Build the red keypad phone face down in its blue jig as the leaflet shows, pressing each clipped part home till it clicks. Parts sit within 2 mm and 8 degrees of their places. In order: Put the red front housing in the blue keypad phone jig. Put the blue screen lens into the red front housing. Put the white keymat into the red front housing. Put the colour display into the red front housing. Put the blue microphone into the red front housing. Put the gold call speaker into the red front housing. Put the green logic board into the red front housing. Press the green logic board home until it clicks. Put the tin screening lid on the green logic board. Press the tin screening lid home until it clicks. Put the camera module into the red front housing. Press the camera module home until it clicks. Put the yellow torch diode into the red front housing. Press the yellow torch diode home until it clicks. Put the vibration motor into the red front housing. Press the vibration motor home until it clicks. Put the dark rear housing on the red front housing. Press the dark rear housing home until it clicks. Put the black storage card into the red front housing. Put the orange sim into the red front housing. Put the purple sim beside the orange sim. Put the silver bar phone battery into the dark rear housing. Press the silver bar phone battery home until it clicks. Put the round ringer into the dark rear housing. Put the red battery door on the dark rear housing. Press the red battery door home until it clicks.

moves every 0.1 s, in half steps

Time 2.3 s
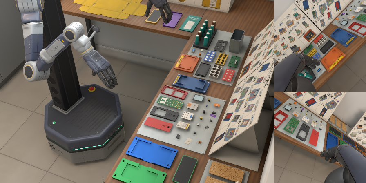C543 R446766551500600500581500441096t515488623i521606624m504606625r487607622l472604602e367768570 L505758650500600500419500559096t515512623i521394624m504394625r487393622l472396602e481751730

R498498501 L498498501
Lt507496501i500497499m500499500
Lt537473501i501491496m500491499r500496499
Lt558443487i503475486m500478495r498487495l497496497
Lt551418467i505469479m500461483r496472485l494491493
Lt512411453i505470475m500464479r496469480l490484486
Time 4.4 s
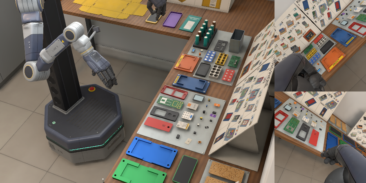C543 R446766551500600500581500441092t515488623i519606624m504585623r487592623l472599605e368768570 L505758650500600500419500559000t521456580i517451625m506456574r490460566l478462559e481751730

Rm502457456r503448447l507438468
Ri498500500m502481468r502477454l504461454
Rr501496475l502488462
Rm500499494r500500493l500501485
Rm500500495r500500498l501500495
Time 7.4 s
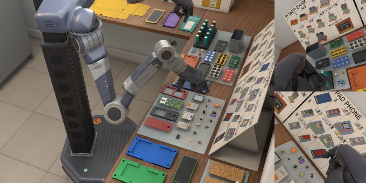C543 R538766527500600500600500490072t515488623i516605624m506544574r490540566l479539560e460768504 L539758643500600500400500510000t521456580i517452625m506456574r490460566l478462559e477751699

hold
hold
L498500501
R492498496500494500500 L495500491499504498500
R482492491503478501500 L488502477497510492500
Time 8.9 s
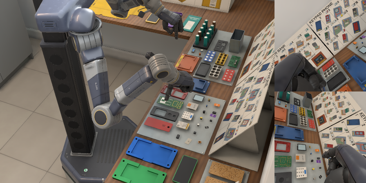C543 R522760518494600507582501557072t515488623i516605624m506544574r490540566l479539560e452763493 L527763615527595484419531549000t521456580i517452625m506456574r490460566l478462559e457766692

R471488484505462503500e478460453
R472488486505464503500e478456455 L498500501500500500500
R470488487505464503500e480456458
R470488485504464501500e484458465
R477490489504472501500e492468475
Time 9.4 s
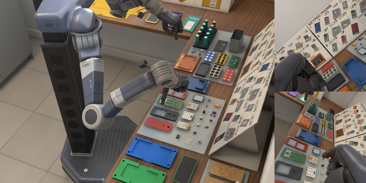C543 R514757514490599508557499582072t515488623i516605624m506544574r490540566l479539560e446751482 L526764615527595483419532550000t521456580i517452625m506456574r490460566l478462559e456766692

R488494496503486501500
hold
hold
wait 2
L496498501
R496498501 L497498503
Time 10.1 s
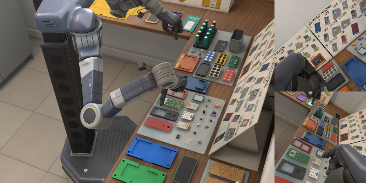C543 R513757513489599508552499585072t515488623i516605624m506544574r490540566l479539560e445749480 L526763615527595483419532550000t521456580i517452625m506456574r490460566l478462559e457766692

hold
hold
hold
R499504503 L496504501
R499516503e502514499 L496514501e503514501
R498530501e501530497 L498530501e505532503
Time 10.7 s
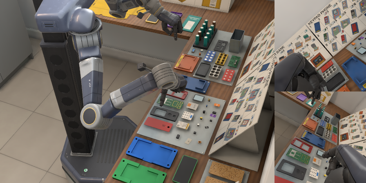C543 R513758514489599508552499585072t515488623i516605624m506544574r490540566l479539560e445751480 L526765615527595483419532550000t521456580i517452625m506456574r490460566l478462559e456767692

R498542501e500542500 L498544501e500542500
R498550501e499546503 L498552501e491544499
R496548501e499546503 L498548501e494544500
R496542501e503542501 L498542501e500542500
R498532501e505536496 L498532501e509540501
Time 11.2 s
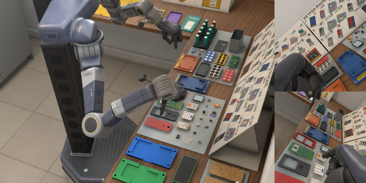C543 R513771514489599508552499585072t515488623i516605624m506544574r490540566l479539560e445763481 L526778615527595483419532550000t521456580i517452625m506456574r490460566l478462559e455779692

R498518501e507524496 L498518501e515530501
hold
hold
hold
hold
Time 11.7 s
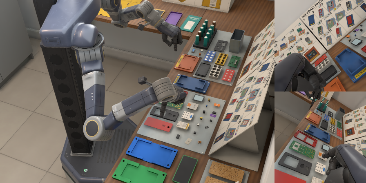C543 R512773513489599508552499585072t515488623i516605624m506544574r490540566l479539560e445766480 L526780615527595483419532550000t521456580i517452625m506456574r490460566l478462559e457783692

R499500504t500501500i500499500
R502506518t500509501i499491501e499494496
R506514536500498500500t500511501i500489501e497490492
R507522552t500515501i500484501e504500501
R509526564500498500500t500513500i500486500
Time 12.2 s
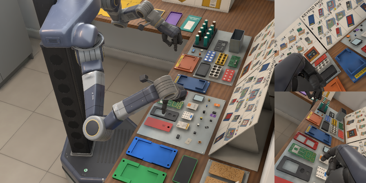C543 R514776520488599508551499586054t515499624i515593625m506544574r490540566l479539560e445766480 L526780615527595483419532550000t521456580i517452625m506456574r490460566l478462559e457783692

R510528568500498500500t500513500i500487500 L499500503
R510528568500498500500t500503500i500498500
R508528567499498498500t500508500i500493500m500500499r500500499l500500499
R508528567499498498500t500501500i500499500m501500500r500501500l501500500
R510528566500498500500t500506500i500493500m500500499l500500499e524512515
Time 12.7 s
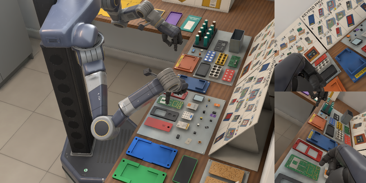C543 R517784539488599507550500587035t515512624i515580625m506544574r490540565l479539559e451771485 L526780615527595483419532550000t521456580i517452625m506456574r490460566l478462559e457783692

R510526566500496500500t500501500i500499500m500500501r500500501l501500500e527518523
R510526568t500503500i500496500m499500500
R510528568t500501500i500501500m500500501
R510528566501498497500
R509526564
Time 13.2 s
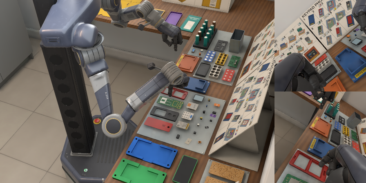C543 R520792557488599507547499588032t515514624i515578625m506544575r490540566l479539559e459775492 L526780615527595483419532550000t521456580i517452625m506456574r490460566l478462559e456783692

R508524556500498500500
R506518542500498500500
R502508525
hold
hold
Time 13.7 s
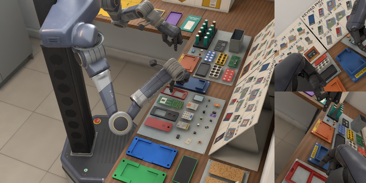C543 R522796567488599507546499589032t515514624i515579625m506544575r490540566l479539559e463777495 L526780615527595483419532550000t521456580i517452625m506456574r490460566l478462559e456783692

R497500499
R497502499
R497512499
R497522499
R499524498
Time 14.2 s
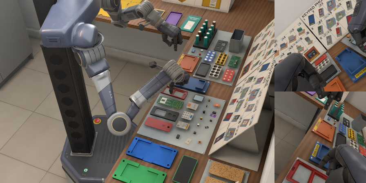C543 R522799567488599507546499589032t515514624i515579625m506544575r490540566l479539559e462778496 L526780615527595483419532550000t521456580i517452625m506456574r490460566l478462559e456783692

R498520501
R498516501
R497514499e495500497
hold
hold
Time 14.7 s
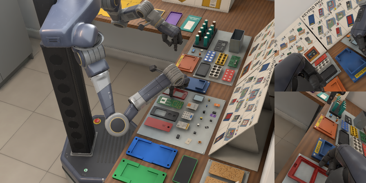C543 R522803566488599507546499589032t515514624i515579625m506544575r490540566l479539559e460779496 L526780615527595483419532550000t521456580i517452625m506456574r490460566l478462559e456783692

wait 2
Rt500504500i500496500
Rt500505500i500495500
R498500501
Rt500504500i500495500
Rt500504500i500495500
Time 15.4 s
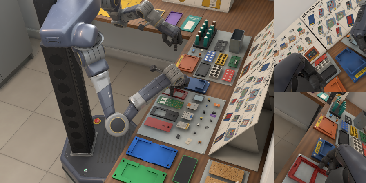C543 R522803567488599507546499589024t515519624i515573625m506544575r490540566l479539559e460779496 L526780615527595483419532550000t521456580i517452625m506456574r490460566l478462559e456783692

Rt500504500
Rt500504500i500495500
Rt500504500i500501500
Rt500504500i500501500
Rt500503499i500496499m500500499
Rt500506498i501491498m500500497r500500498l500500498
Rt500508498i501489498r500500497l500500497
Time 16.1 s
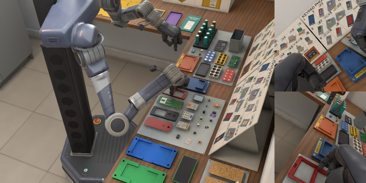C543 R522803567488599507546499589020t515523624i515572625m506544574r490540566l479539559e460779496 L526780615527595483419532550000t521456580i517452625m506456574r490460566l478462559e456783692

Rm500500497
Rm500500497r500500497l501500497
Rm500500497r500500497
Rm500500497l501501498
Rm500500497r500500497l500500498
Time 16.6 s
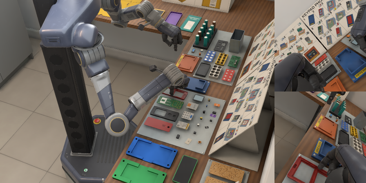C543 R522803567488599507546499589020t515522624i515571625m506544569r490540561l479539555e460779496 L526780615527595483419532550000t521456580i517452625m506456574r490460566l478462559e456783692

R500498500
R500492500m500500497r500501497l500500498
R498482501
R498474501m500500497r500501498l500501498
R503468503
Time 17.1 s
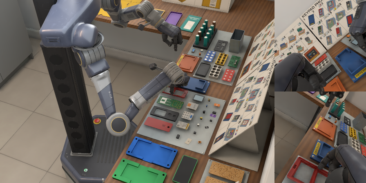C543 R522800567488599507546499589020t515522624i515571625m506544565r490541558l479540552e461778496 L526780615527595483419532550000t521456580i517452625m506456574r490460566l478462559e456783692

R514466510499498498500m500501498r499501498l500501499
R528468520
R548480535499496496500
R564494546498496494500r500502499l500501500
R567502547498496494500
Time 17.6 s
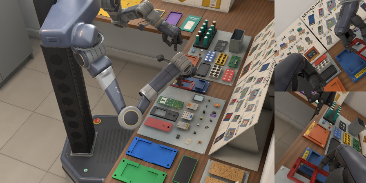C543 R532794574490599506544499590021t515522624i515571625m506545563r490542556l478541551e475772498 L526780615527595483419532550000t521456580i517452625m506456574r490460566l478462559e456783692

R560506541498496494500
R544512530
R527520518
R513514508e508496506
hold
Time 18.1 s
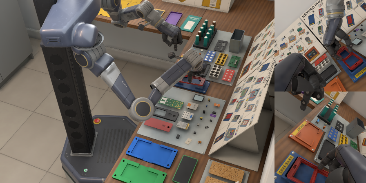C543 R543797581492600504542499591021t515522624i515571625m506545563r490543556l478542551e484768504 L526780615527595483419532550000t521456580i517452625m506456574r490460566l478462559e456783692

R497500499499500498500
hold
hold
R500502500501500504500
R501504502503500508500
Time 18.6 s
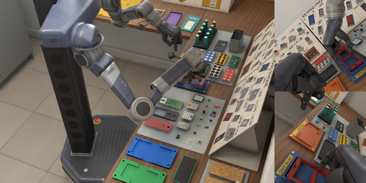C543 R543798581491600504542500591021t515522624i515571625m506545563r490543556l478542551e484768504 L526780615527595483419532550000t521456580i517452625m506456574r490460566l478462559e456783692

hold
R498500501501500502500
hold
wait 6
R499502498
R497506499
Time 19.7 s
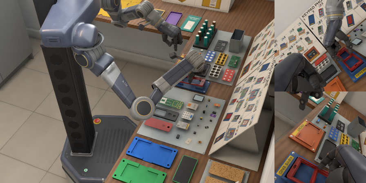C543 R544798581489599505542500591021t515522624i515571625m506545563r490543556l478542551e485768505 L526780615527595483419532550000t521456580i517452625m506456574r490460566l478462559e456783692

hold
R496502501
R494500502
R494502502
R497506499501500502500
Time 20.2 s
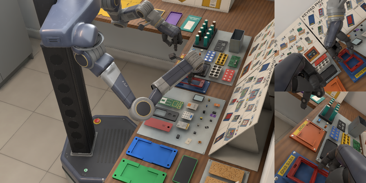C543 R543799581489599505542500591021t515522624i515571625m506545563r490543556l478542551e484769505 L526780615527595483419532550000t521456580i517452625m506456574r490460566l478462559e456783692

R499508498502500506500
R499508498503500508500
R499510498502500506500
hold
hold
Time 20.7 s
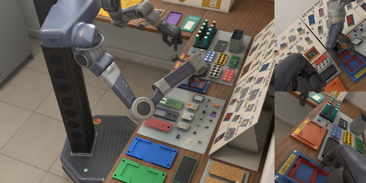C543 R543802581484598507542501591021t515522624i515571626m506545563r490543556l478542551e484770506 L526780615527595483419532550000t521456580i517452625m506456574r490460566l478462559e456783692

hold
R498500501t500507499i500491498m500500501r500500501
Rt500501499i500498499m500499505r500499502l500500502
Rt500495500i500505500m500498508r500498505l501497505
Rt500493500i500507500m500500506r500498509l501498505
Rt500493500i500508500m500500506r500498507l500499503
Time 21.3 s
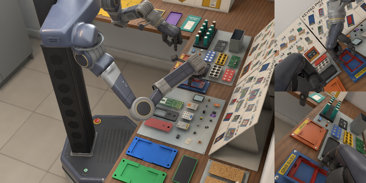C543 R543802581484599507542501591027t515517624i515576625m506544570r490541563l479539556e484770506 L526780615527595483419532550000t521456580i517452625m506456574r490460566l478462559e456783692

Rt500496500i500507500m500500505l500500502
Ri500502500r500500502l500500502
hold
Ri500498500l500500502
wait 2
R499488498l501500501
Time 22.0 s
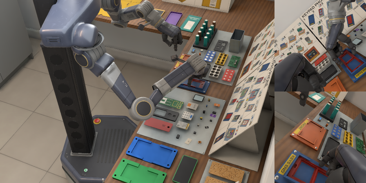C543 R543802581484598507542501591031t515515624i515578625m506543575r490540566l478539559e484770506 L526780615527595483419532550000t521456580i517452625m506456574r490460566l478462559e456783692

R501480497
R508478491
R514482485
R519488481
R519492481
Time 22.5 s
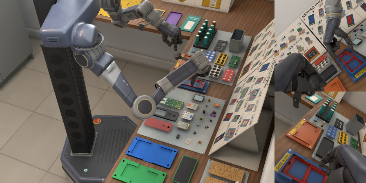C543 R547797578484599507542501591031t515515624i515578625m506543575r490540566l479539560e486767505 L526780615527595483419532550000t521456580i517452625m506456574r490460566l478462559e456783692

R513494487
hold
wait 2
Ri500501500
Rt500494501i500508501
Rt500484501i500518501
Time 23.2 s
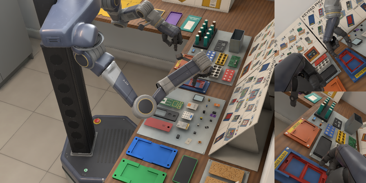C543 R548797577484599507542501591036t515512625i515583626m506543575r490540566l479539560e487766505 L526780615527595483419532550000t521456580i517452625m506456574r490460566l478462559e456783692

Rt500477500i500523499
Rt500479498i500519497
hold
hold
hold
hold
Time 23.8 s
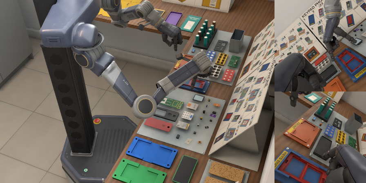C543 R548797577484599507542501591070t515488623i515604624m506543575r490540566l479539560e487766505 L526780615527595483419532550000t521456580i517452625m506456574r490460566l478462559e456783692

R499500485503500503500t500508501i500492501
R499500473504500507500t500511501i500488501
R498502469503502508500t500514501i500488501
R499502471503500508500t500511497i500494499
R500502468503500509500t500511490i500493490e499492490
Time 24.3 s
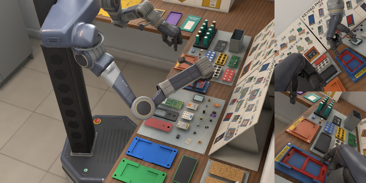C543 R548798571479597509542501591049t515503624i515590626m506543575r490540566l479539560e486767504 L526780615527595483419532550000t521456580i517452625m506456574r490460566l478462559e456783692

R500500468504500507500t501513483i500491486
R498502469504500507500i501490483
R499502471503500508500i501492489
R500502470503502509500t500504497i501497495
R500502468503502509500t499500500i500501500
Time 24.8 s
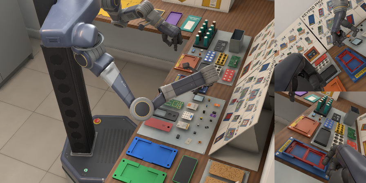C543 R548798563471595513543500590029t516516607i516576608m506543575r490540566l479539560e485766502 L526780615527595483419532550000t521456580i517452625m506456574r490460566l478462559e456783692

R500502468503500509500t500504499i500498499m500500498r500500499l500500499
R500502470503500508500t500502499i500498500m500500499r500499500l500499500
R499506473t501503499i501496499r500500499l500500499
R498510475501500502500t501500500i500499500m500500501r500500501l500500501
R497506484
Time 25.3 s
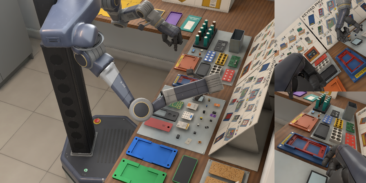C543 R548800555466593515543501590024t516519606i517574607m506543574r490540566l479539559e484765501 L526780615527595483419532550000t521456580i517452625m506456574r490460566l478462559e456783692

R498502494i500501500
hold
hold
R498512501
R500524500
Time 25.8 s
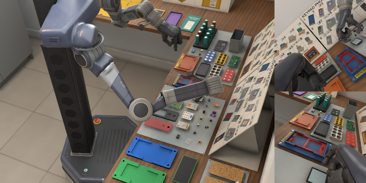C543 R548802554466593515543501590025t517519607i517575607m506543574r490540567l479539560e484766501 L526780615527595483419532550000t521456580i517452625m506456574r490460566l478462559e456783692

R501526502
R501520502
R500516500
R498512501e499498498
R498508501
